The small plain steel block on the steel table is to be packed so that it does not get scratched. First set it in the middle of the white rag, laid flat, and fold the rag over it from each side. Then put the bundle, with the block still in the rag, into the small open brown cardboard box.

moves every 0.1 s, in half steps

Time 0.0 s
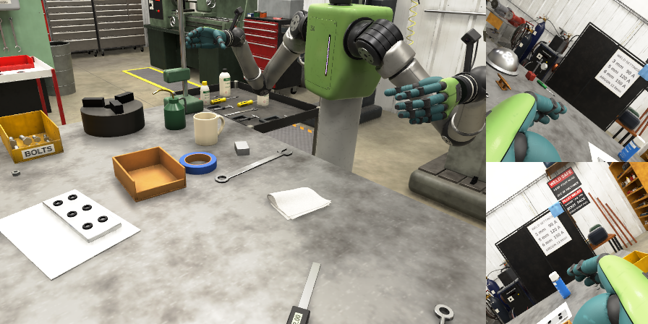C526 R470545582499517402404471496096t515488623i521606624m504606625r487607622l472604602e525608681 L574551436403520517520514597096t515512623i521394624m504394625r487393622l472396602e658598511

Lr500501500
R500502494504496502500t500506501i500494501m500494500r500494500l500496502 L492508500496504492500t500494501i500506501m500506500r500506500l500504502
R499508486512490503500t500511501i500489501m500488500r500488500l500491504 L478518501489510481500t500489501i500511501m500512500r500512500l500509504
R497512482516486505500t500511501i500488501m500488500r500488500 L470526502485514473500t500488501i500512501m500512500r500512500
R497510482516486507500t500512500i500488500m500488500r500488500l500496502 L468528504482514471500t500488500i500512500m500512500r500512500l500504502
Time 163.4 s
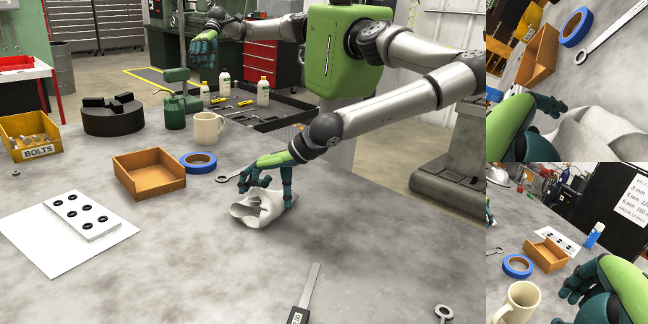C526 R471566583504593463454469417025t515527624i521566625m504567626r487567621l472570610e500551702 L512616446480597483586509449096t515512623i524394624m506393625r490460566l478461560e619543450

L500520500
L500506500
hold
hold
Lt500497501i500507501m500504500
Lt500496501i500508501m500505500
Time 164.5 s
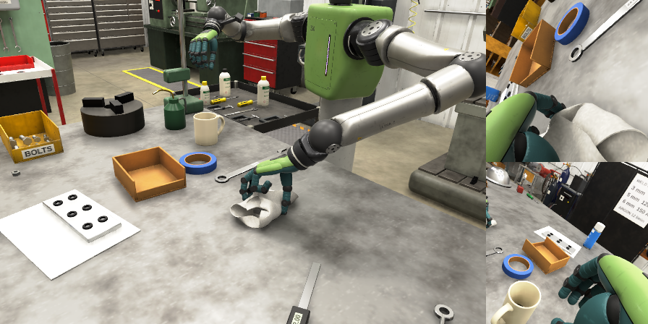C526 R471566583504593463454469417025t515527624i521566625m504567626r487567621l472570610e500551702 L512619446480597483586509449081t515502624i523408625m506404625r490460566l478461560e618544450

Lt500495500i500505500m500505500
Lt500494500i500505500m500505500
Li500505500m501505500
Lt500495500i500505500m501505500
Lt500495500i500505500m500505500
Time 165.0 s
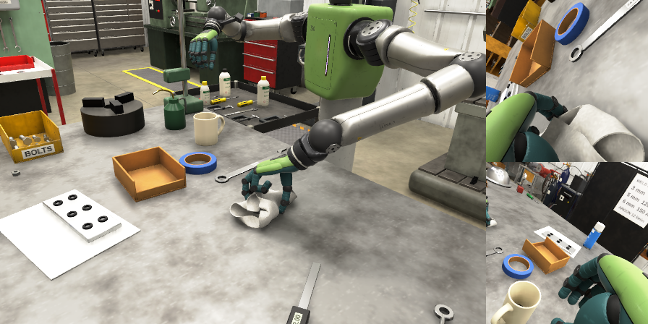C526 R471566583504593463454469417025t515527624i521566625m504567626r487567621l472570610e500551702 L512619446480597483586509449067t515496624i524415625m507412625r490460566l478461560e618544450

Lt500495500i500505500m500505500
Lt500495500i500505500m500505500
Lt500495500i500505500m500505500
Lt501495500i500505500m500505500
Lt501495500i500505500m500505500
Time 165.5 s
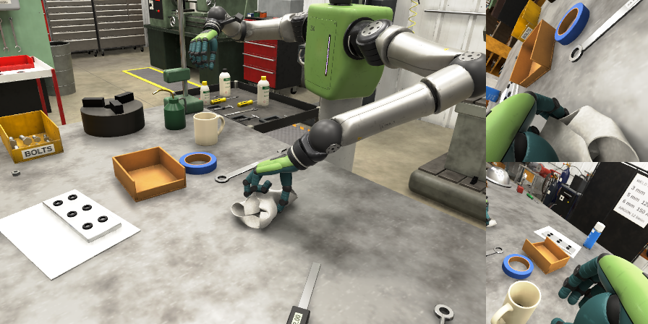C526 R471566583504593463454469417025t515527624i521566625m504567626r487567621l472570610e500551702 L512619446480597483586509449055t515491624i524422625m506419626r490460566l478461560e618544450

Lt500495500i500505500m500505500
Lt500495500i500505500m500505500
Lt500495500i500505500m500505500
Lt501495500i500505500m500506500
Lt501495500i500506500m500506500
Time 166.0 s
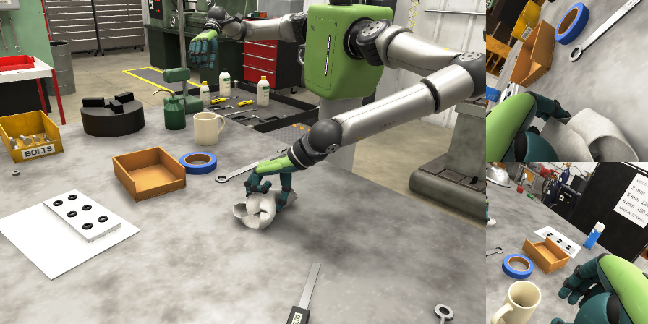C526 R471566583504593463454469417025t515527624i521566625m504567626r487567621l472570610e500551702 L512619446480597483586509449044t515486624i524427626m506428626r490460566l478461560e618544450

Lt500495500i500506500m500506500
Lt500494500i500506500m500506500
Li499507499m500507499
Lt500498500i499508499m500507499
Lt501496500i499504499m500503499
Lt501484498i499508498m499507497r500500499l501500499
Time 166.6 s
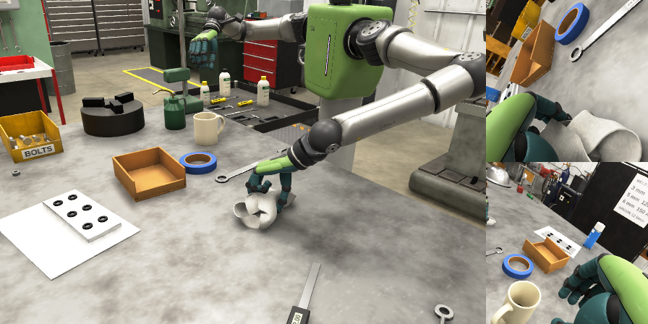C526 R471566583504593463454469417025t515527624i521566625m504567626r487567621l472570610e500551702 L512619446480597483586509449042t514489625i524432626m507432626r490460566l478461560e618544450

Lt502472495i498512496m499512495r500500497l501500497
Lt503466492i498515495m499515494
Lr500500497l501500497
Lt503467492i498515496r500500497
Li498516496l501500498
Lt503466492m499516494r500499497l500500498
